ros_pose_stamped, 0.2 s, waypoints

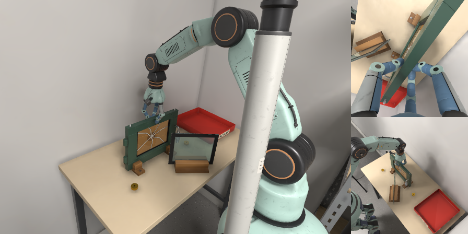R 499 149 984, -1 0 -100, 95 30 -1, 14, tips 0 -22 147, 5 10 143, -7 10 143. Base. Camera -271 521 1450, 75 -47 -46, -48 -87 11
pose: {position: {x: 0.4990, y: 0.1485, z: 0.9843}, orientation: {x: -0.592, y: -0.806, z: 0.001, w: 0.004}}
gripper: {position: 0.0140}
thumb: {thumb_x: 0.0000, thumb_y: -0.0218, thumb_z: 0.1472}
index: {index_x: 0.0053, index_y: 0.0098, index_z: 0.1427}
middle: {middle_x: -0.0070, middle_y: 0.0099, middle_z: 0.1427}
base: {forward: 0.0000, left: 0.0000, turn_left: 0.000}

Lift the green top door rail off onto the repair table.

pose: {position: {x: 0.4976, y: 0.1489, z: 0.9933}, orientation: {x: -0.592, y: -0.806, z: 0.000, w: 0.004}}
gripper: {position: 0.0000}
thumb: {thumb_x: 0.0000, thumb_y: 0.0052, thumb_z: 0.1332}
index: {index_x: 0.0033, index_y: -0.0102, index_z: 0.1356}
middle: {middle_x: -0.0040, middle_y: -0.0091, middle_z: 0.1357}
